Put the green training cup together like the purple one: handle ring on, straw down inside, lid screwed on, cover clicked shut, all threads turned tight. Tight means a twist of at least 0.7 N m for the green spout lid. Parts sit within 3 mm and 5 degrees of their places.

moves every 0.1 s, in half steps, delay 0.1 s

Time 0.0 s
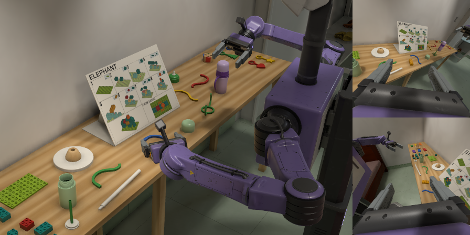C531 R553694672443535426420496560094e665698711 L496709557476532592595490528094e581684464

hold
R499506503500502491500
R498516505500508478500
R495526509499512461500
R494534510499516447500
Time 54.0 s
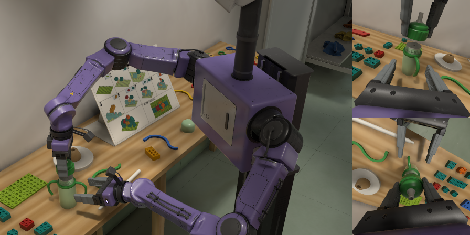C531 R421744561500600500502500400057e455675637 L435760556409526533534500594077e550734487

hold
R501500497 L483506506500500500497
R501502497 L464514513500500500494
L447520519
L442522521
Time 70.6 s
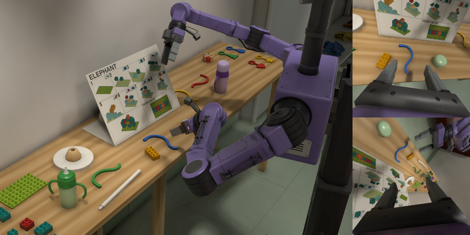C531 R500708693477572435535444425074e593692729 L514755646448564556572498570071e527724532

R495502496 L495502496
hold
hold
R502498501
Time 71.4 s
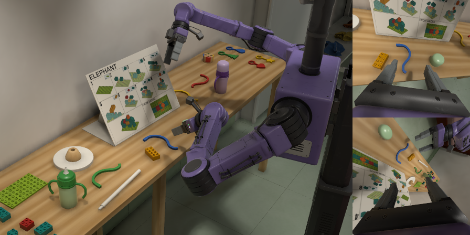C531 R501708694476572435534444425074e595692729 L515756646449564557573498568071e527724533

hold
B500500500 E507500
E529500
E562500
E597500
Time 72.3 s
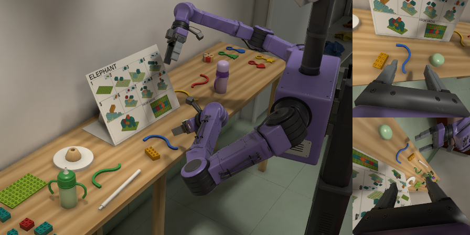C531 R501708694476572435534444425074e595692729 L515756646449564557573498568071e527724533

E586500
hold
hold
hold
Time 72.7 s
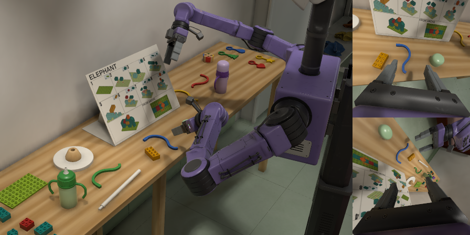C531 R501708694476572435534444425074e595692729 L515756646449564557573498568071e527724533

hold
hold
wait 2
L504512517489520498500
L509524539478544495500
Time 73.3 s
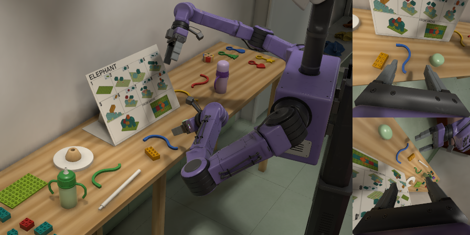C531 R501708694476572435534444425074e595692729 L515756646449564557573498568071e527724533

L518534564472572494500
L524536581478588493509e481478548
L527532594492598494500e488490550
L528524598511598493500e495502555
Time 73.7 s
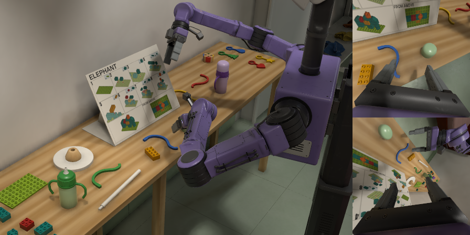C531 R501708694476572435534444425074e595692729 L518762657476575562594503533080e524720538

L522512589525584494500e501512547
L514504573532562496500
L507500546526536498500
hold
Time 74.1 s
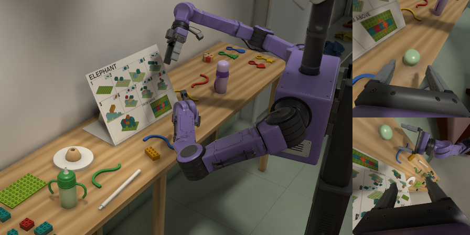C531 R501708695476572435534444425074e595692729 L521764672510566574599499487080e523721547

hold
hold
L500500500
L501502504500500500496
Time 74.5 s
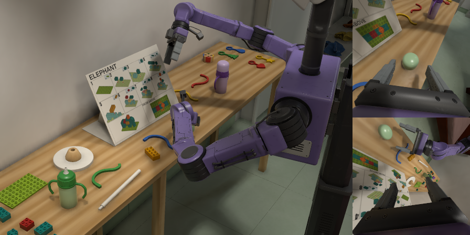C531 R501708694476572435534444425074e595692729 L522764673514563576598500483080e524723548

L502520518500496500500
L507540535500490502495
L508556551500488500500
L510556557500490502500
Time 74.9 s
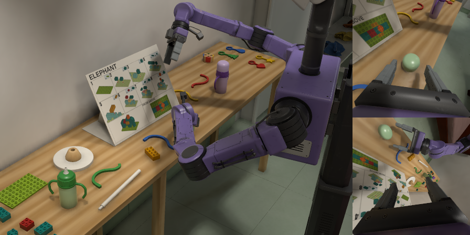C531 R501708694476572435534444425074e595692729 L522768677511563577599500486073e525724551

L508548550500494500500
L505534538
L503518522
hold
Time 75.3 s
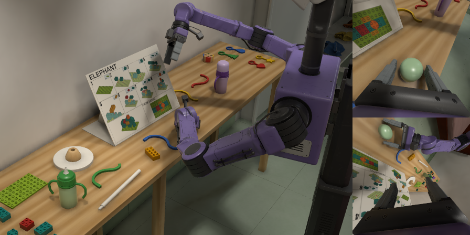C531 R501708695476572435534444425074e595692729 L523776685508563577599500489073e528728560

L500502502
L500500498500500500477
hold
hold
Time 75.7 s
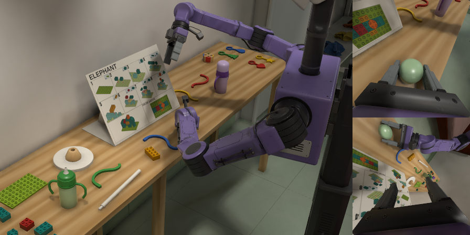C531 R501708694476572435534444425074e595692729 L523776686508563577599500489055e528728561

L500500500
hold
L500500500500500500495
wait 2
L500470500
L495442495498496500500
L474426471492486500500
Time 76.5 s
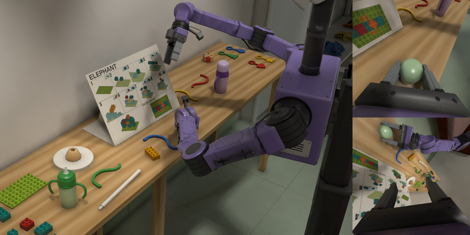C531 R501708694476572435534444425074e595692729 L523776686508563577599500489053e528728561

L448436440483474498500e471458456
L423458412475462498500e472458443
L409478397470454497500e477460440
L403488390471446499500e481460441
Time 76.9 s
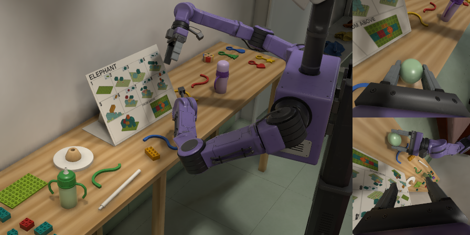C531 R502708695476572435534444425074e595692729 L516765678499569572600499502053e523721554

L402490386473442498500e484460442
L402488386475440500500e489462445
L402486384478440501500e492464449
L404484383480438503500
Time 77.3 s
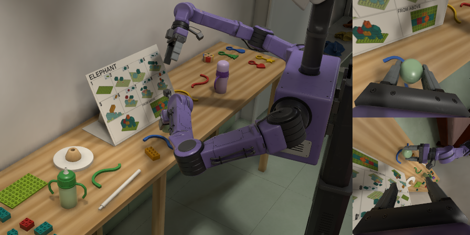C531 R501708694476572435534444425074e595692729 L500763659479580557594501534053e520715544

L405484381483436504500
L407480381485436506500
L410476382487436507500
L410472384490434509500
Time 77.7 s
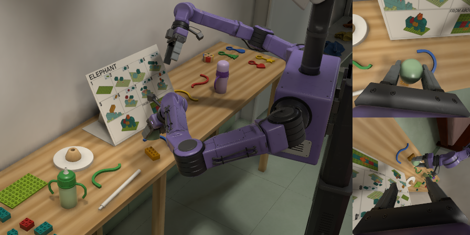C531 R501708694476572435534444425074e595692729 L484760639460584537576507565053e520709536

L410470384494434510500e501476471
L414468385497434511500e503480470
L417466386499436513500e504480472
L419464388499436515500e503482479
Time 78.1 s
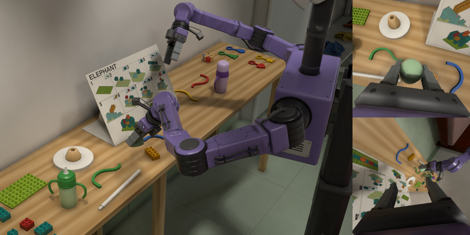C531 R501708694476572435534444425074e595692729 L469754619445582515545513588053e520704530

L419462388500436516500
L422460391502436518500
L422458391505436519500
L425454393507438521500
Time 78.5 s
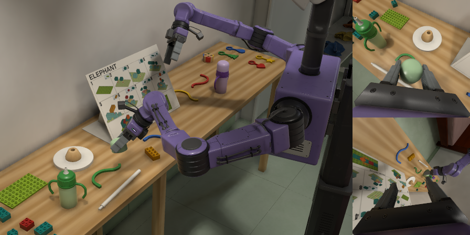C531 R501708694476572435534444425074e595692729 L455748600436577493508515598053e521701526

L427452394508438523500
L427450396508440525500
L430450400508442525500
L440456414508450523500
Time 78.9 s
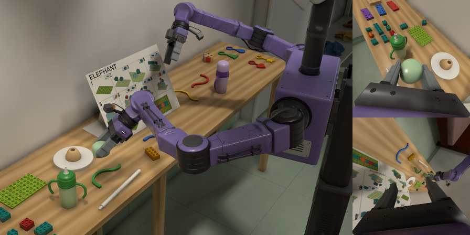C531 R501708694476572435534444425074e595692729 L442740582433569473470509595053e521697524

L455464433506460517500
L474478459505476511500
hold
hold
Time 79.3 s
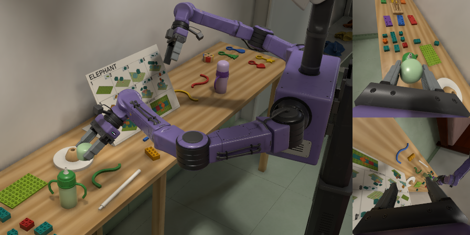C531 R501708694476572435534444425074e595692729 L433733569435564458446500584053e520695525

hold
hold
L480504486e499512504
L460506473
L438512457
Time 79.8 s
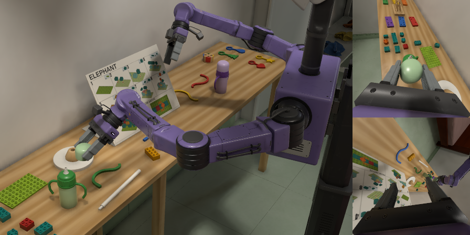C531 R501708694476572435534444425074e595692729 L432733568435563458445500584053e520695525

L429518453
L441542461
L461562475499500502490
L483568488
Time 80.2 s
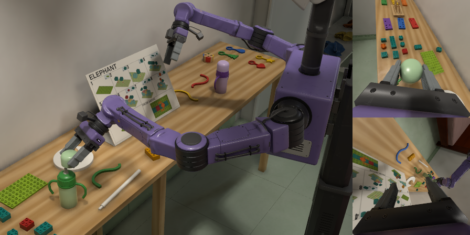C531 R501708694476572435534444425074e595692729 L421737561435563458445500584053e519698528

L492556494
L497540497
L498528499
L498522499
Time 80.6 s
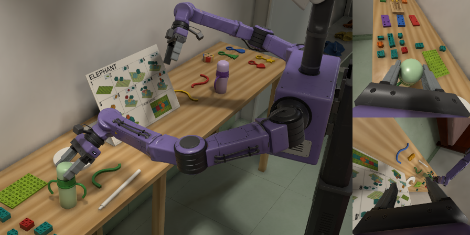C531 R501708694476572435534444425074e595692729 L419747559435562457445500584054e520702530

L497526497
hold
hold
L498518499501500498500
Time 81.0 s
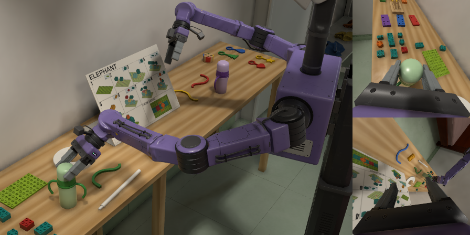C531 R502708695476572435534444425074e595692729 L419747559434562457445500584055e519703531

L500510498
L502502500
L502492500
L502486501
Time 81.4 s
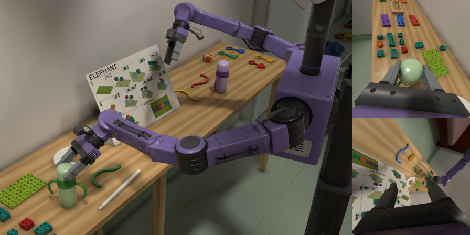C531 R502708694476572435534444425074e595692729 L419747559434562457445500584055e520703530

L502482501
L502484501
hold
hold
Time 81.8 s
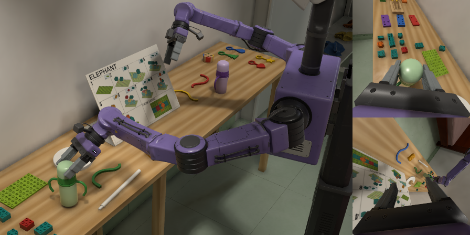C531 R501708694476572435534444425074e595692729 L419745559435563458445500584055e519701530

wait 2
L500498500
hold
L500506500
L500514500
L502516500
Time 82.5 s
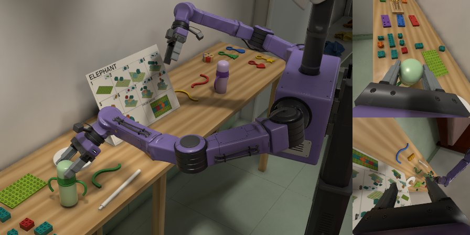C531 R501708694476572435534444425074e595692729 L419745559435563458445500584055e519701530

L500512500500500500521
hold
hold
hold
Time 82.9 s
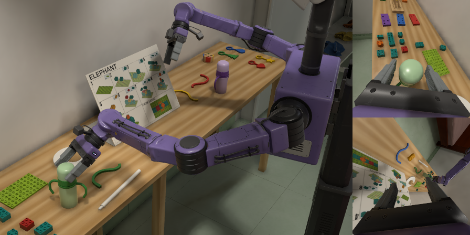C531 R501708694476572435534444425074e595692729 L419747559435563457445500584076e520702530

L504498501
L519484512
L537464524
L556442536e501476479
L563428540e503474479
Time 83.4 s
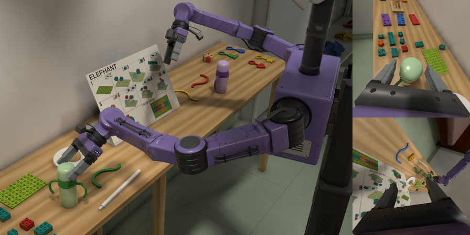C531 R501708694476572435534444425074e595692729 L422745561435563458445500584076e520701529

L558430537e502470483
L546440528e498468492
L527464516e499478496
L512482507e498490500
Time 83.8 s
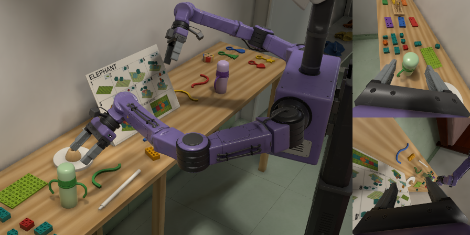C531 R502708694476572435534444425074e595692729 L431733567434563458445499584076e520696525

hold
hold
hold
hold
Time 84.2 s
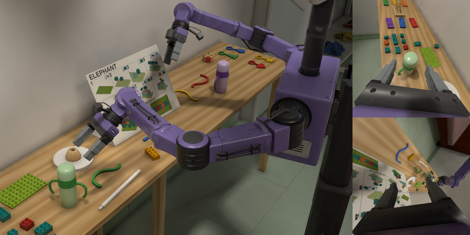C531 R501708694476572435534444425074e595692729 L433731568435563457445500584076e520695525

hold
hold
hold
hold
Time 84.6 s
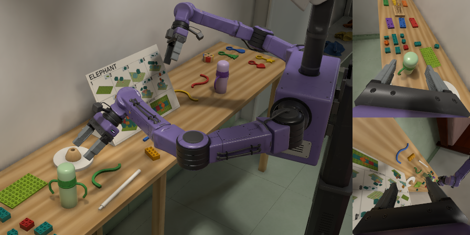C531 R501708694476572435534444425074e595692729 L433731568435563457445500584076e520695525

hold
hold
hold
hold
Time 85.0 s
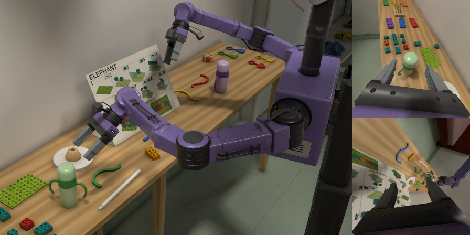C531 R501708694476572435534444425074e595692729 L433731568435563457445500584076e520695525

done
